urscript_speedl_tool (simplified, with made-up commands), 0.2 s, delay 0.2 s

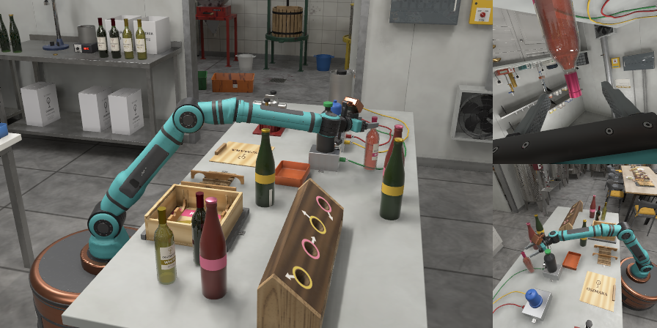R 504 711 2068, 81 14 56, -57 0 82, 84. Base. Camera 938, 0 40 92, 100 0 0

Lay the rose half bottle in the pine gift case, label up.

speedl(in_tool([0.013, -0.006, 0.126, 0.00, 0.00, 0.00]), a=5)
rq_move(60)
set_base([0.000, 0.000, 0.00])
